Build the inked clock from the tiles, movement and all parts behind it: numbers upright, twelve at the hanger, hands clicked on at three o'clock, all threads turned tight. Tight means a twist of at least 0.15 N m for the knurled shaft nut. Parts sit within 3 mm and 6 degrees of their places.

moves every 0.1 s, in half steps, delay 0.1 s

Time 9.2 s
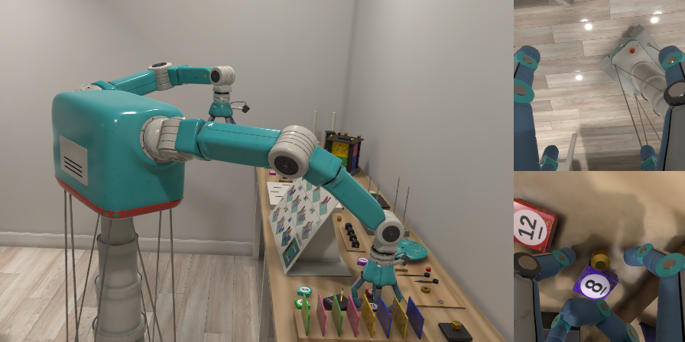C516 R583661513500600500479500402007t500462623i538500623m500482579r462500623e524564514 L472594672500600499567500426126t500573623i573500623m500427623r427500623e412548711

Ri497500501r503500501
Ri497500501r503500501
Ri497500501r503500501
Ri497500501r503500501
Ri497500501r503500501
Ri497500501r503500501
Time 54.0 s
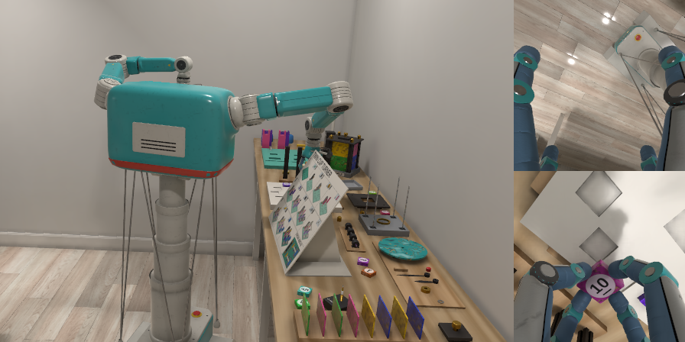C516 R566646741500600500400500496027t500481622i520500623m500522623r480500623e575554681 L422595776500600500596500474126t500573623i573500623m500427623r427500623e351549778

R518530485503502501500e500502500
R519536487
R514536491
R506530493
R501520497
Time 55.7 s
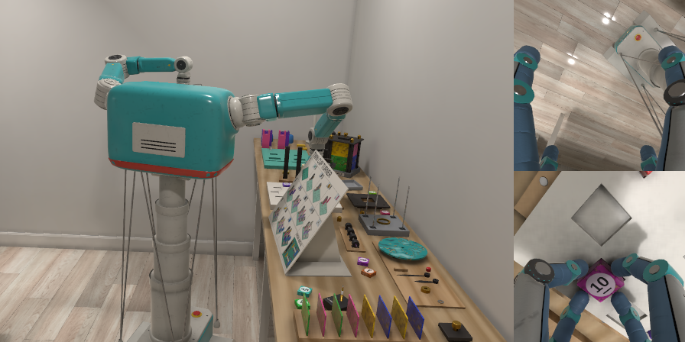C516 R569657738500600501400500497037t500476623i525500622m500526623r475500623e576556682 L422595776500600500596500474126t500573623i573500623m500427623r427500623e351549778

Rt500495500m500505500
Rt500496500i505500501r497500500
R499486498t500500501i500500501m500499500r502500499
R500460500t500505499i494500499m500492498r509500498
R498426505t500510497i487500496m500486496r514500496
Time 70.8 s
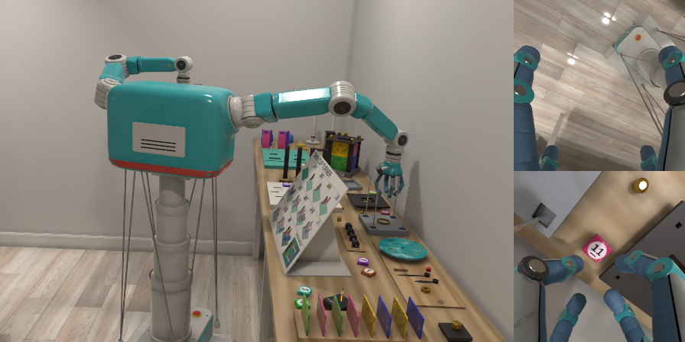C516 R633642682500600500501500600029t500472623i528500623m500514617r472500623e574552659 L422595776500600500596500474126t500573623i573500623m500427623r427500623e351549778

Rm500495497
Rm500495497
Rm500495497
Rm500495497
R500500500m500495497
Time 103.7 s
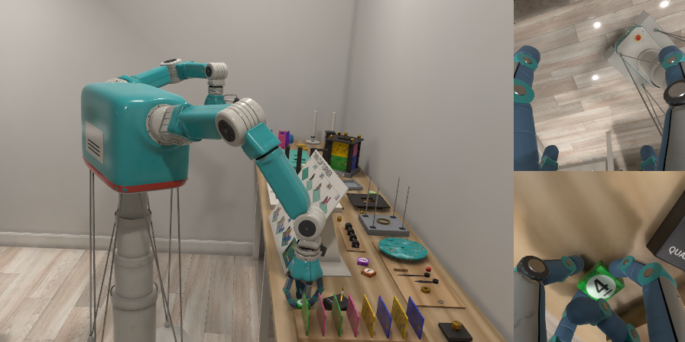C516 R537661514500600500520500402000t500472623i521500624m500483580r479500624e493553532 L462595722500600500553500415126t500573623i573500623m500427623r427500623e412549772

Ri492500497
R498484501
R498456501
R493426511500502500500
R487400528500508500500
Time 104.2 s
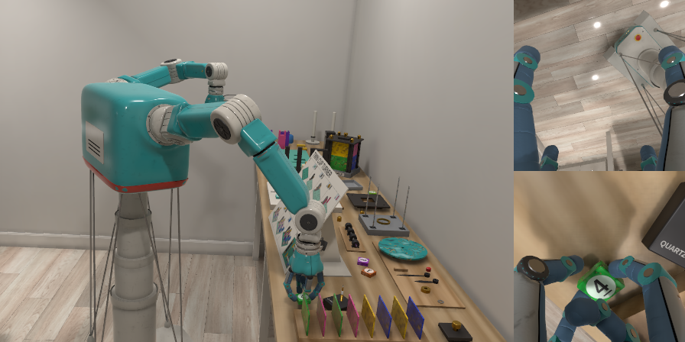C516 R537653515500600500520500402000t500472623i521500624m500483579r479500624e487549528 L463595722500600500553500415126t500573623i573500623m500427623r427500623e412549772

R477394553500516500500e420456474
R471404577500522500500
R466420593501526502500
R464434605501530502500
R464450611501532502500
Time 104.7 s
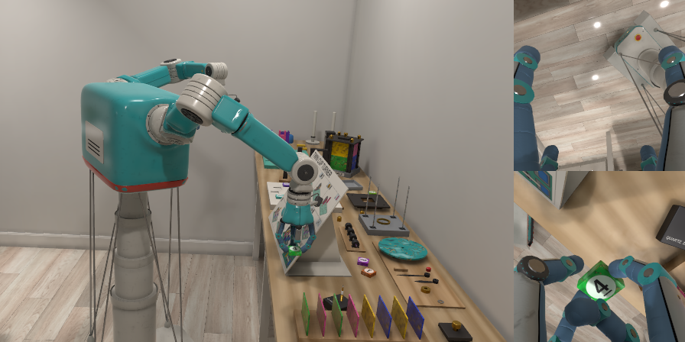C516 R530630536500600500499500400000t500472623i521500624m500483579r479500624e469538524 L462595722500600500553500415126t500573623i573500623m500427623r427500623e412549772

R466462617501534502500
R470468622500536500500e508500504
R473472623500536500500e523508504
R477472623503536501500e541512508
R481472622503538501500e559518515
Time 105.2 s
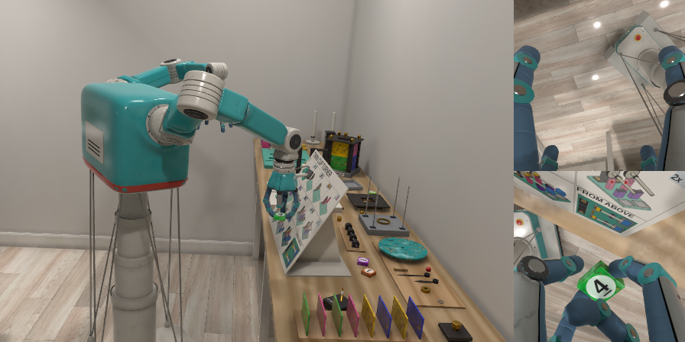C516 R523621569500600500468500405000t500472623i521500624m500483579r479500624e473538526 L462595722500600500553500415126t500573623i573500623m500427623r427500623e412549772

R484472623501538502500
R488472624500536500500
R492472624502536499500
R497470625503538501500
R501470625501538502500
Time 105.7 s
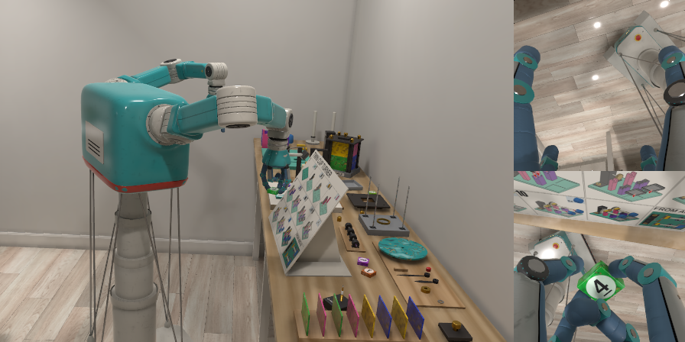C516 R520615600500600500441500419000t500472623i521500624m500483579r479500624e491544533 L462595722500600500553500415126t500573623i573500623m500427623r427500623e412549772

R503470625500538500500
R508472625500536500500e589524604
R511472624500536500500e576512613
R514470625502536499500
R518470623502536499500
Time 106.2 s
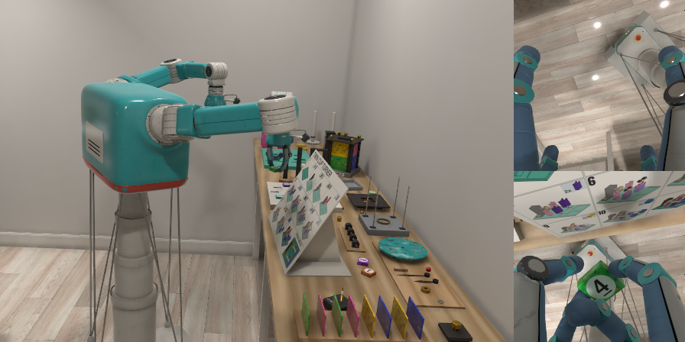C516 R523607637500600500416500446000t500472623i521500624m500483579r479500624e519552565 L463595722500600500553500415126t500573623i573500623m500427623r427500623e412549772

R521472622500536500500
R526472623500536500500
R530478621502534499500
R533488620502534499500
R530520606502530499500
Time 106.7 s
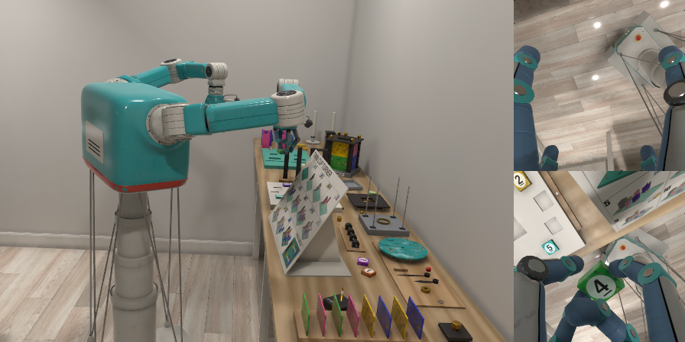C516 R530602667500600500404500473000t500472623i521500624m500483579r479500624e525552592 L463595722500600500553500415126t500573623i573500623m500427623r427500623e412549772

R525566580502522499500
R520602554502516499500
R517616541502512499500
R514618538502512499500
R514618538500510500500
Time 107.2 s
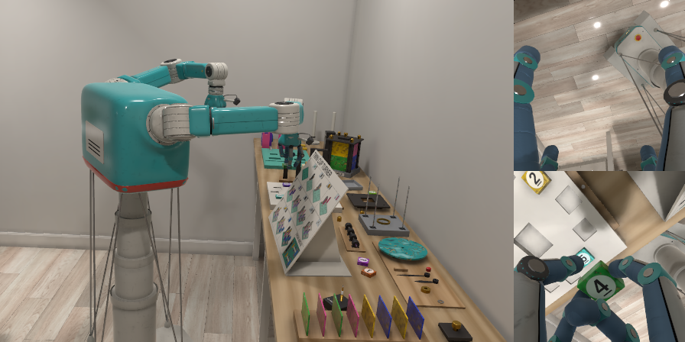C516 R537624686500600500400500491000t500472623i521500624m500483579r479500624e524563614 L463595722500600500553500415126t500573623i573500623m500427623r427500623e412549772

R511606530500508500500
R507582519501506497500
R503550509
R499520503
hold
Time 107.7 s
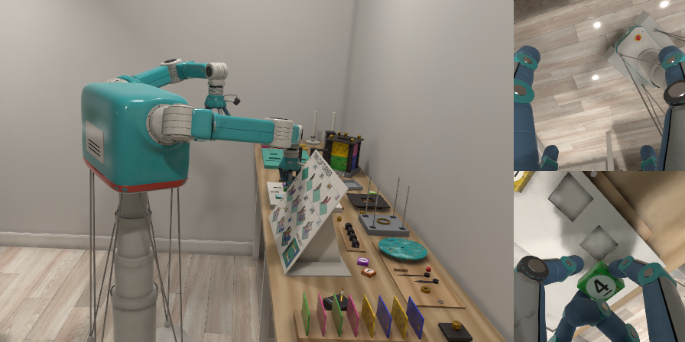C516 R539647691500600500400500496000t500472623i521500624m500483579r479500624e520578624 L463595722500600500553500415126t500573623i573500623m500427623r427500623e412549772

hold
R499496498
hold
hold
R499494498
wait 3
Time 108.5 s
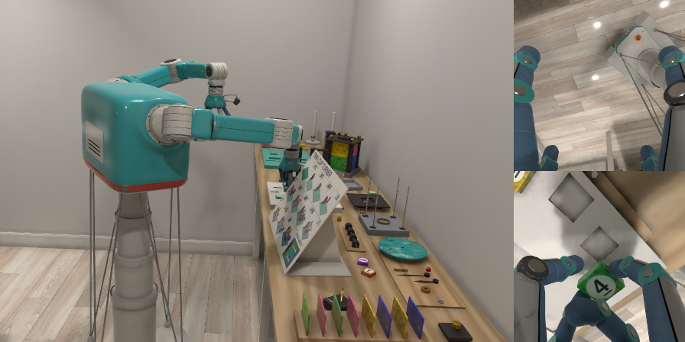C516 R539647691500600500400500496000t500472623i521500624m500483579r479500624e520577623 L463595722500600500553500415126t500573623i573500623m500427623r427500623e412549772

R509512490500502500500
R519528482
R519538482
R513536489
R504528494
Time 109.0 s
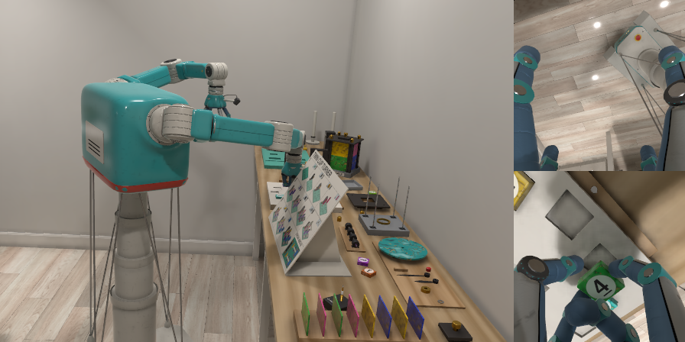C516 R542652689500600500400500497000t500472623i521500624m500483579r479500624e520580622 L463595722500600500553500415126t500573623i573500623m500427623r427500623e412549772

R501518497
hold
R499500498
Rr503500499
Ri494500498
hold
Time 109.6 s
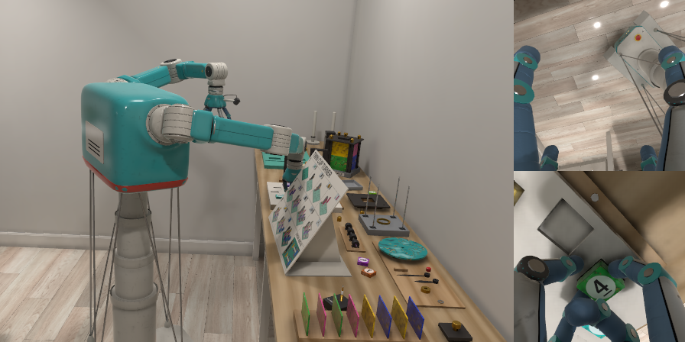C516 R543657688500600500400500497000t500472623i520500624m500483579r478500624e519583623 L462595722500600500553500415126t500573623i573500623m500427623r427500623e412549772

Ri501500500m500500504r497500500
Ri503500499m500502506
Rm500502506r497500499
Ri503500499m500503506r497500499
Ri505500500m500503506r496500499
Ri505500501m500503506r494500501
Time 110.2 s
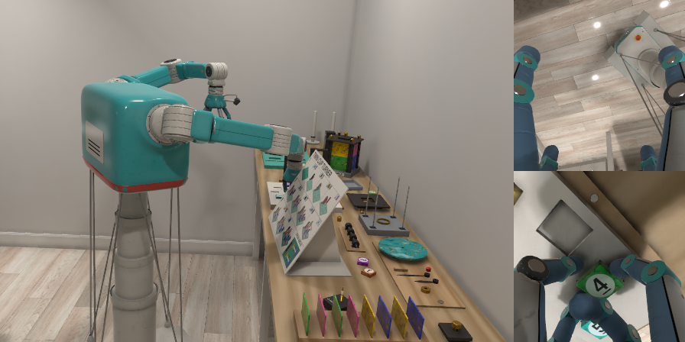C516 R543657688500600500400500497000t500472623i523500622m500485586r476500623e519583623 L463595722500600500553500415126t500573623i573500623m500427623r427500623e412549772

hold
Ri505500502m500501504r498500502
hold
Rr500500501
Ri504500501m500500502
Rm500500502r499500501
Ri503500501m500500502r498500501
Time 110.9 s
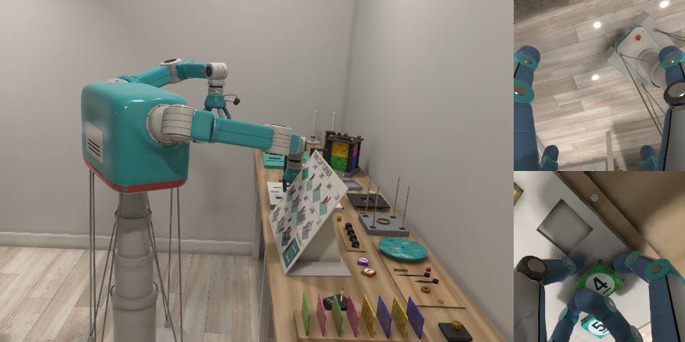C516 R543657688500600500400500497002t500472623i528500624m500487594r473500624e519583623 L462595722500600500553500415126t500573623i573500623m500427623r427500623e412549772

Ri502500501m500500502
R497480499i500500501m500500501r499500500
R497452499i499500500m500500499
R499414496t500494500i504500499m500519514r494500499
R499386492t500485500i513500499m500537523r486500499
R500370489t500485500i515500499m500545524r485500499
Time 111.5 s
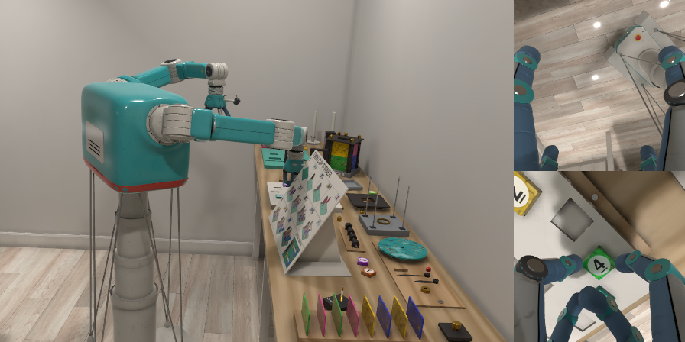C516 R543644688500600500400500497011t500469623i529500624m500493601r470500624e521578621 L463595722500600500553500415126t500573623i573500623m500427623r427500623e412549772

R499368485t500491500m500539516r489500499
R499368485m500526508
R500368483498498501500m500515503
R500368483m500508502
R500370483
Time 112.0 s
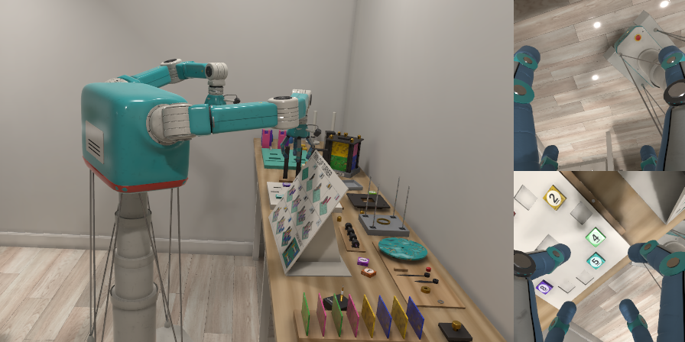C516 R544606684500600500400500496069t500457623i543500623m500540623r457500623e523556615 L463595722500600500553500415126t500573623i573500623m500427623r427500623e412549772

R502372471500498500500m500503500
R504380454500496500500
R510404428500494500500m500501500
R514436403500492500500
R517466385500490500500
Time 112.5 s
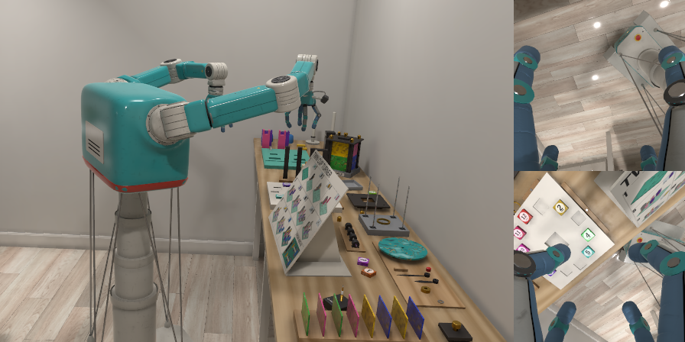C516 R546579669500600500400500492072t500457623i543500623m500543623r457500623e522543603 L462595722500600500553500415126t500573623i573500623m500427623r427500623e412549772

R518488374500490500500
R519496372500490500500
R519498372498490501500e483498389
R517498372498490501500
R518498370500488500500
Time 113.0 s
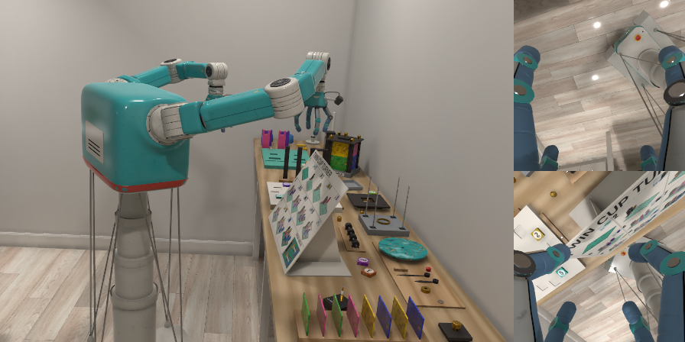C516 R551577638500600500401500484072t500457623i543500623m500543623r457500623e521543578 L463595722500600500553500415126t500573623i573500623m500427623r427500623e412549772

R518498370500488500500
R519498372500490500500
R520498373500490500500
R520498373500490500500
R519498372498490501500
